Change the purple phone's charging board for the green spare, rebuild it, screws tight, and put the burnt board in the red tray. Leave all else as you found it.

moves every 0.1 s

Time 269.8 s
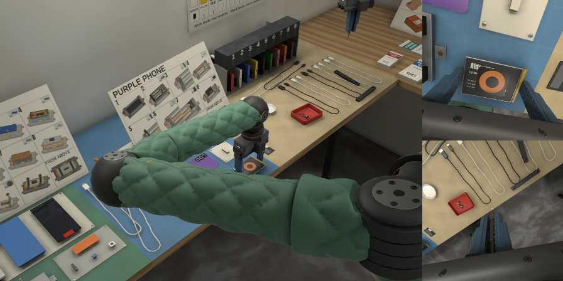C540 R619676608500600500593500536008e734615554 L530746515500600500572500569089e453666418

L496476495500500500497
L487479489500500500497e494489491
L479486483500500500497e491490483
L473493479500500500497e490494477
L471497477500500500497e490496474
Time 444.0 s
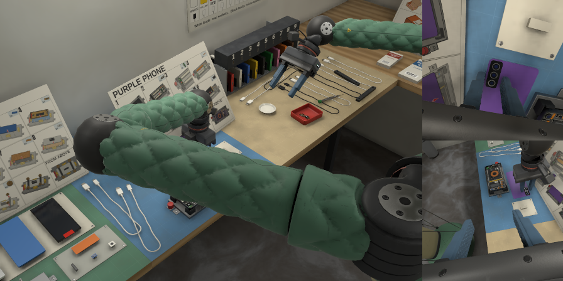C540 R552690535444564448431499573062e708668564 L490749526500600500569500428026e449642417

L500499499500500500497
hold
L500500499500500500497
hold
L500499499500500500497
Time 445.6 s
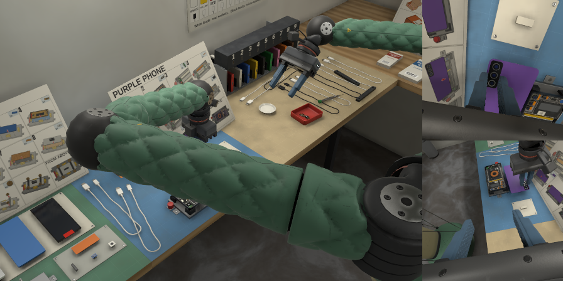C540 R552690536444564447431500572062e708668564 L491738522500600501569501428017e448636413

L512483458
L513493451e491496474
L512500455499500500500
L510503463
L507509477
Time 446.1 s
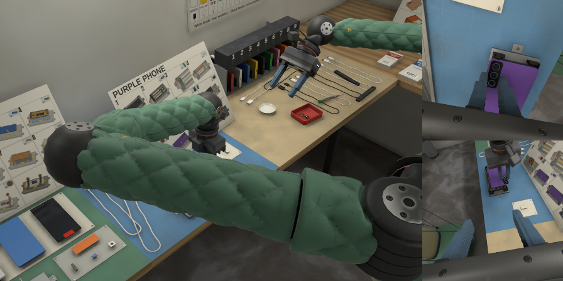C540 R552690535444564448431499573062e709667564 L497736502500600501569501428017e442633399

L503512488
L501508496
hold
L500499499
hold
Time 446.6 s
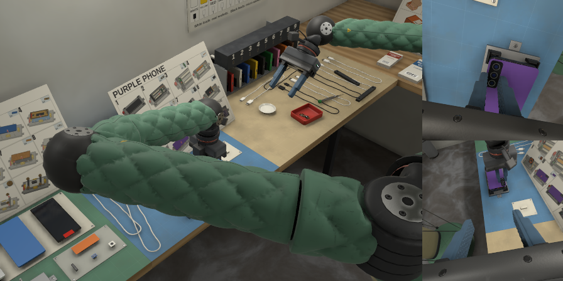C540 R552690536444564447431500573062e709667564 L497740500500600500569500428017e442635397

hold
L500501498
L500504498
L500505498
L500503499
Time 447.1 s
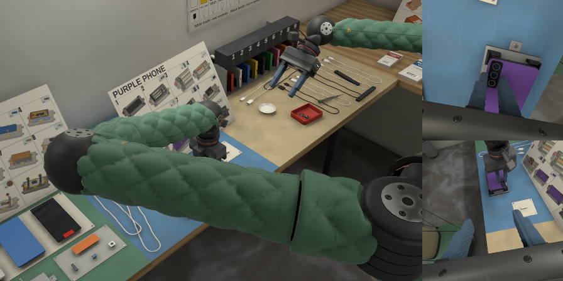C540 R552690535444564447431500573062e709667564 L497741500500600500569500428017e442636397

L500501499
L500500498500500500506
hold
hold
L500499499
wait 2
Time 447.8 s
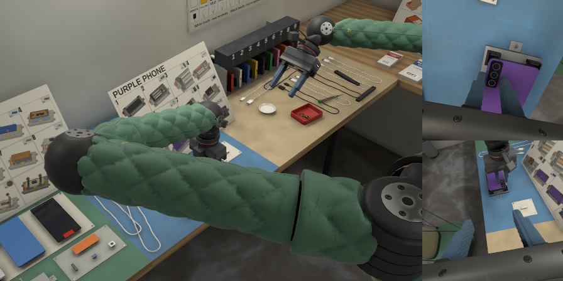C540 R552690535444564447431500573062e709667564 L497742500500600500569500428023e442636398

hold
L500494499
L500490499
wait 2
L500498498
hold
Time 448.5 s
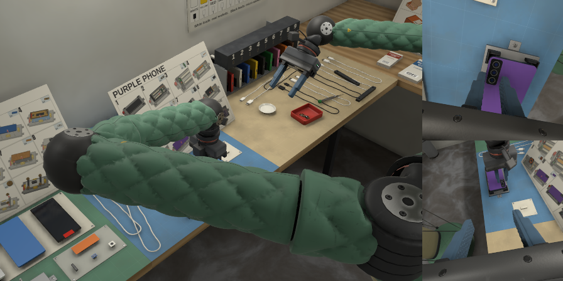C540 R552690535444564448431500573062e709667564 L497739500500600500569500428023e442635397

hold
hold
L497499489e499499496
L494499479501500500477
L492499476
L493499478500501500500
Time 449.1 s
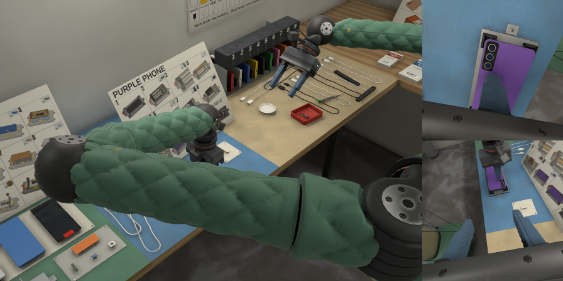C540 R552690535444564448431499573062e708668564 L495739493500600501569501428000e440634391

L495500482
L496500484
L497501487
L498502491
L498504495
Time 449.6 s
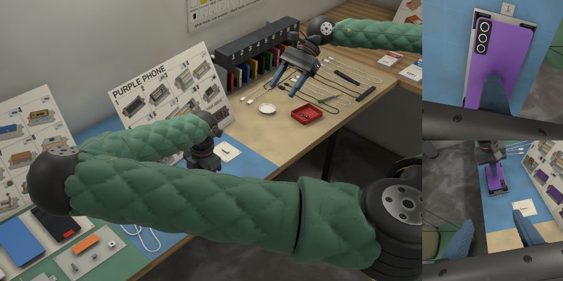C540 R552690535444564448431500573062e709668564 L493740487500600500569500427000e439635384

L499504497
L500504498
L500503499
L500504499
L500506499
